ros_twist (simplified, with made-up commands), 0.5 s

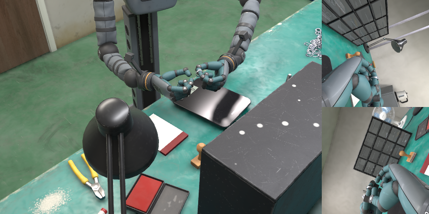R 559 -57 934, 27 91 30, 96 -26 -7, 5, tips 17 33 106, 18 62 108, 6 43 74, -10 40 66, -21 39 60. L 560 -51 943, -8 -96 26, -98 12 16, 0, tips 16 -41 106, 19 -50 108, 7 -45 63, -10 -43 56, -22 -42 51. Camera 1328 -457 1581, -70 26 -66, 38 92 -3

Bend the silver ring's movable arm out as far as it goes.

right_twist: {linear: {x: 0.010, y: 0.029, z: 0.005}, angular: {x: 0.11, y: -0.02, z: 0.02}}
right_gripper: {position: 0.005}
right_thumb: {thumb_x: 0.000, thumb_y: 0.000, thumb_z: 0.000}
right_index: {index_x: 0.000, index_y: 0.000, index_z: 0.000}
right_middle: {middle_x: 0.000, middle_y: 0.000, middle_z: 0.000}
right_ring: {ring_x: 0.000, ring_y: 0.000, ring_z: 0.000}
right_little: {little_x: 0.000, little_y: 0.000, little_z: 0.000}
left_twist: {linear: {x: 0.000, y: 0.000, z: 0.000}, angular: {x: 0.00, y: 0.00, z: 0.00}}
left_gripper: {position: 0.000}
left_thumb: {thumb_x: 0.000, thumb_y: 0.000, thumb_z: 0.000}
left_index: {index_x: 0.000, index_y: 0.000, index_z: 0.000}
left_middle: {middle_x: 0.000, middle_y: 0.000, middle_z: 0.000}
left_ring: {ring_x: 0.000, ring_y: 0.000, ring_z: 0.000}
left_little: {little_x: 0.000, little_y: 0.000, little_z: 0.000}
